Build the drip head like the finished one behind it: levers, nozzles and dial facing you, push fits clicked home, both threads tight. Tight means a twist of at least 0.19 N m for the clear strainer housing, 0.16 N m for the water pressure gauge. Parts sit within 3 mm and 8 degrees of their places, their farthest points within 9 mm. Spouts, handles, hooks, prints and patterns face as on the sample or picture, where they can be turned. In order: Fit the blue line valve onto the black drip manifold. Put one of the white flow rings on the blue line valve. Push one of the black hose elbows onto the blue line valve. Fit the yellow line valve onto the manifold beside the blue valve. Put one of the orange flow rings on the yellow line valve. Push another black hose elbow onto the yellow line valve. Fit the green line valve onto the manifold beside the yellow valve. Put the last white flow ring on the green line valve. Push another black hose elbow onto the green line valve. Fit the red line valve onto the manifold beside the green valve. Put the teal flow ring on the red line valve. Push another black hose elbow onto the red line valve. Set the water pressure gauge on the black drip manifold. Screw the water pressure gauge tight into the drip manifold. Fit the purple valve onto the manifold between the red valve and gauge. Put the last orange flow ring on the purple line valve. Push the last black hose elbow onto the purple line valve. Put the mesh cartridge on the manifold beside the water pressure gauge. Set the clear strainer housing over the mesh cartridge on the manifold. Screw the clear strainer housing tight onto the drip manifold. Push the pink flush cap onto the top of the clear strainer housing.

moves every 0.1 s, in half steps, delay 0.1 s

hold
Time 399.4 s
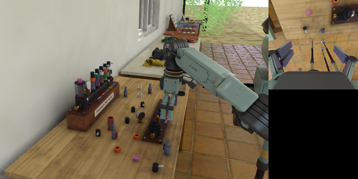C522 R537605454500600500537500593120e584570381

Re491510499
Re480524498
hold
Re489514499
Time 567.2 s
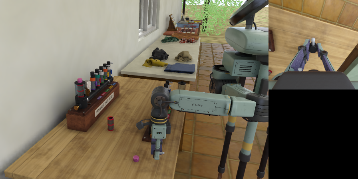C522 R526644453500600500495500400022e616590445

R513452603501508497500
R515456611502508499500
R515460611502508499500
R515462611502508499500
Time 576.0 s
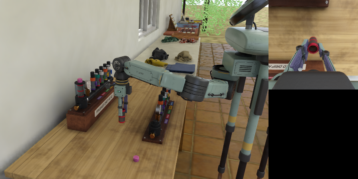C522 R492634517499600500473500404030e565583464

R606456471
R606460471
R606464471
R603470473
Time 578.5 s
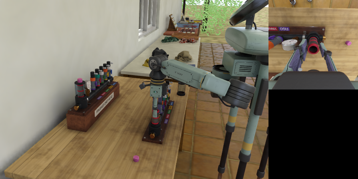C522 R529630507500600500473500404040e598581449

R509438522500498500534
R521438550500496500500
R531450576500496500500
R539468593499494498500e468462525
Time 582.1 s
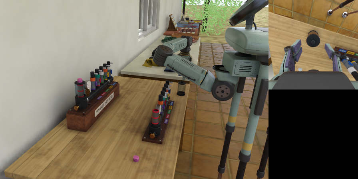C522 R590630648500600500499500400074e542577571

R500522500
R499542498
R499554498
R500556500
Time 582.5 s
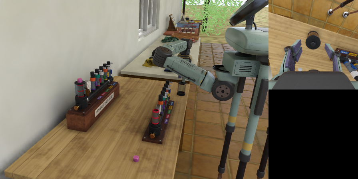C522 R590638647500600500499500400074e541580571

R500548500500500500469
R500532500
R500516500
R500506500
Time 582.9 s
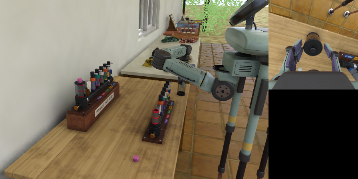C522 R590645648500600500499500400061e540583572

hold
hold
hold
hold
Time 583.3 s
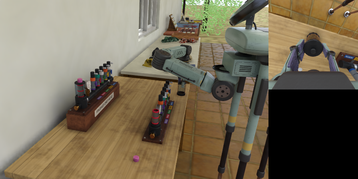C522 R590645648500600500499500400054e540583572

R500488500
R500472500500496500500
R499444498500488500500
R499420496500478500500
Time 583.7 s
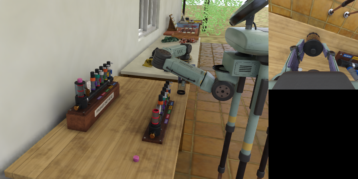C522 R590641647500600500501500400054e541582572

R495402491500472500500
R492394484500470500500e508446479
R489392472500470500500e499468477
R486398463500470500500e496476470
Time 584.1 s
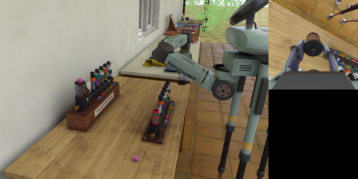C522 R589621645500600501521501402054e543572568

R476408447498468501500e496470451
R470420434498468501500
R465436419498468501500
R461454407499470498500
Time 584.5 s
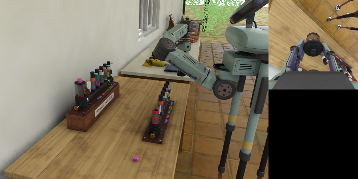C522 R583601631500600501546501411054e541563553

R459476402499476498500e484500400
R456488397497480499500e485508391
R456496397498486501500e495506388
R456498399498488501500
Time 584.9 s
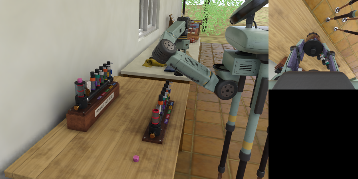C522 R575597613500600501557501418054e539563537

R455500395498486501500
R455500395497484499500
R456500397497480499500e527514382
R455500395498474501500e552494371
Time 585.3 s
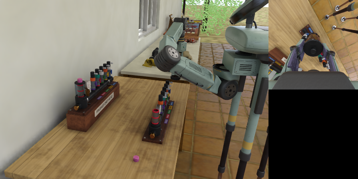C522 R565597589500600501567501426054e541567507

R455500395498470501500e561496377
R458498396498466501500e570498385
R457498400499464498500e575498395
R459498406500462500500e576500410
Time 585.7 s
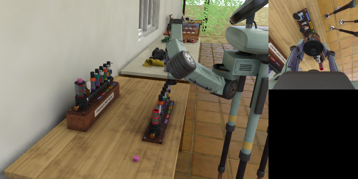C522 R555597568500600501583500444054e555567482

R462500409498462501500e585490419
R463500413498462501500e583492433
R464498417498462501500e569502446
R466498423500462500500
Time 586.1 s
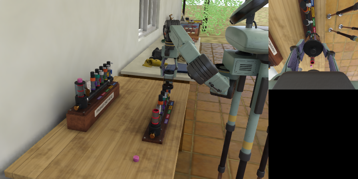C522 R548596549500600501595500469054e571567467

R469500432500466500500e554502465
R474498439498470501500e565482472
R477498442498474501500e556482479
R477500442500478500500
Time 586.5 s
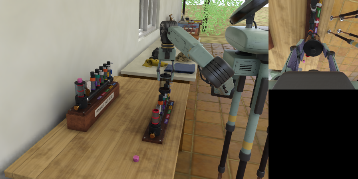C522 R542596537500600500599500489054e580566462

R467502426500476500500
R461506412498474501500
R457512402498470501500
R461520407498470501500e544510481
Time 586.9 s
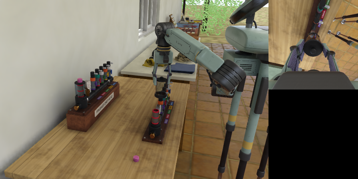C522 R534598519500600501600500510054e591569456

R468530422500474500500e537512484
R479536448498480501500e532502489
R487530475499488503500e522496495
R498516492e512496498
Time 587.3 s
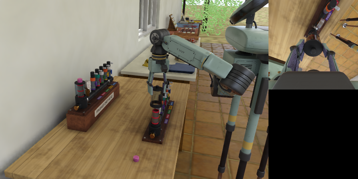C522 R529604507500600500597500525054e596570454

R500506500e504500499
hold
hold
hold
R500512500
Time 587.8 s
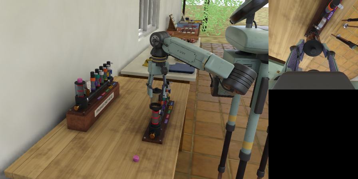C522 R529605507499600500597501525054e598570453

R501528502
R501546502
R501560502
R500564500
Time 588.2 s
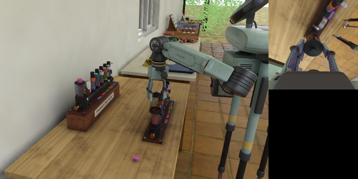C522 R529612507499600500597501525054e598572452

R500562500
R500548500
R500532500500500500500
R502522499
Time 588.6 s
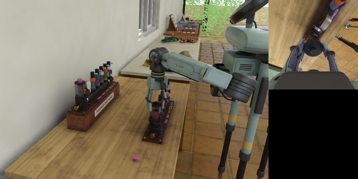C522 R529624507500600500597500525054e598578450

R500518500500506500500e496518495
R500510500500534500500
R499504503500566500500
R499504503500594500500e495512497
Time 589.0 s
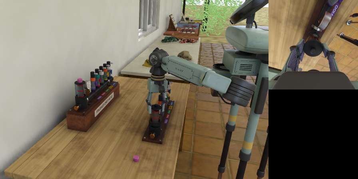C522 R529626506500600500600500503054e597582449

R499504503500610500500
R501502502500616500500e500502500
R501502502502618499500e502500499
R501502502502620499500e503492501
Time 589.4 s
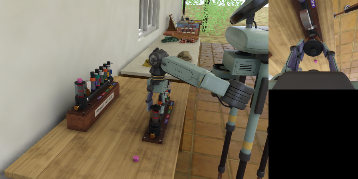C522 R529626506500600500571500430054e597583449

R501502502500610500500
R501502502500586500500e498502501
R501502502502558499500e505488503
R501502502502544499500
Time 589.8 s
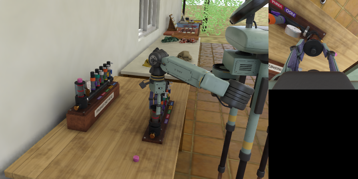C522 R529626506500600500517500401054e597582449

R501502502500540500500
R501502502500538500500
R501502502502544499500e496510499
R501502502500570500500e501496502
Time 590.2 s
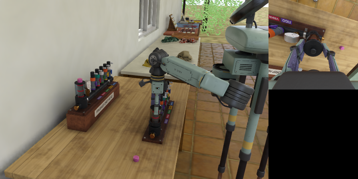C522 R529626507500600500492500400054e596583449

R501502502500598500500e505488503
R501502502500612500500e501496502
R501502502500616500500e500500500
R501500502500618500500e497504499
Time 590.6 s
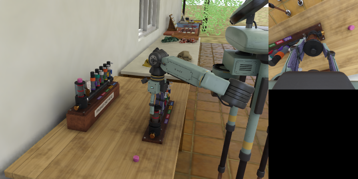C522 R529627507500600500423500436054e596583449

R501500502500616500500e500500500
R501500502500618500500e498502501
R500500500500618500500e503494501
R500500500500616500500e496502501
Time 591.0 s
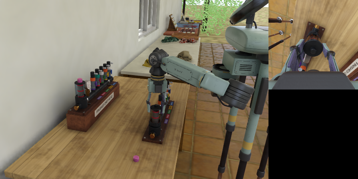C522 R529627507500600500401500513054e596583449

R500500500500618500500e501496502
R500500500500618500500e497506499
R500500500500618500500e499496503
R500500500500616500500e496508499
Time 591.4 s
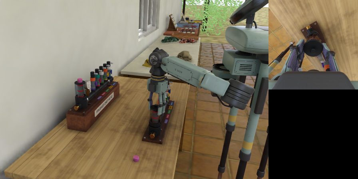C522 R529627507500600500444500583054e596583449

R500500500500610500500e503494501
R498500501500570500500e503486503
R498498501500526500500
hold
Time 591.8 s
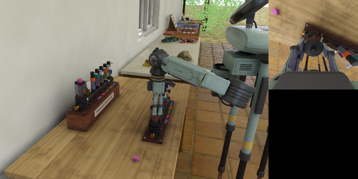C522 R529627507500600500492500600054e597582449

hold
R500500500
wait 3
R500500500500500500511
hold
hold
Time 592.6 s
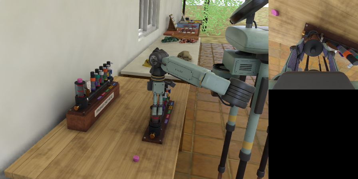C522 R529627507500600500493500600056e597582449

hold
hold
R500500500500496500500
R498498501500486500500
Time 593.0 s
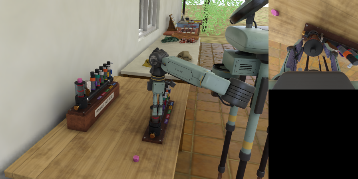C522 R529627507500600500492500600065e597582449

R498498501500452500500
R500498500500414500500
R500500500500390500500
R500500500500384500500e509474508
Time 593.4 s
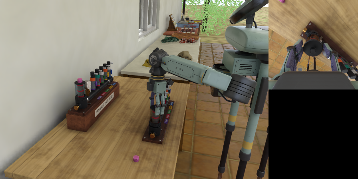C522 R529627507500600500443500582065e599575451

R500500500500384500500
R500500500500384500500e501496502
R502500499500386500500e497506499
R500500500500384500500e497506499
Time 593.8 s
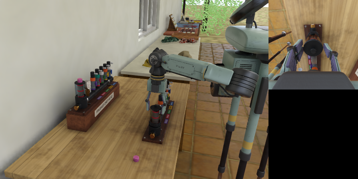C522 R529627507500600499403500522065e600573451

R500500500500386500500e497504499
R500500500500384500500e500500500
R500500500500384500500e499504498
R500500500500382500500e500502500
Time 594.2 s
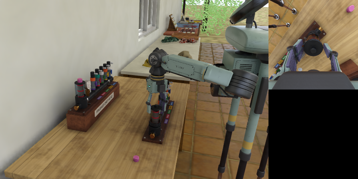C522 R529627507500600500424500435065e600574451

R500500500500386500500e500502500
R500500500500384500500e503494501
R500500500500384500500e503494501
R500500500500382500500e501504497
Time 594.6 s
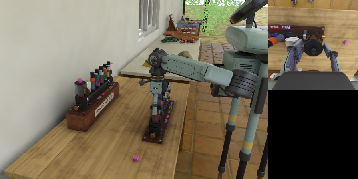C522 R529626507500600500497500400065e600573451

R500500500500384500500e500502500
R500500500500382500500e499504498
R500500500500384500500e500500500
R501500502500386500500e500500500
